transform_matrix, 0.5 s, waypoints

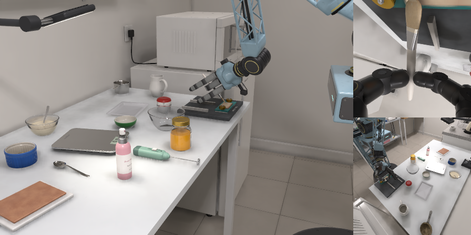R 621 -300 104, 72 -47 -51, 40 88 -25, 4, tips 0 -16 159, 30 94 176, 0 11 160, -30 95 176. Camera 264 1147 492, 32 -89 -34, -94 -34 0
matrix: -0.565 0.403 0.720 0.621 0.028 0.881 -0.472 -0.300 -0.824 -0.247 -0.509 0.104; gripper: 0.004; thumb: 0.000 -0.016 0.159; index: 0.030 0.094 0.176; middle: 0.000 0.011 0.160; ring: -0.030 0.095 0.176

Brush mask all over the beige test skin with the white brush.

matrix: -0.552 0.407 0.728 0.627 0.026 0.881 -0.473 -0.263 -0.833 -0.243 -0.497 0.104; gripper: 0.000; thumb: 0.000 -0.005 0.152; middle: 0.000 -0.005 0.151; ring: -0.030 0.096 0.176
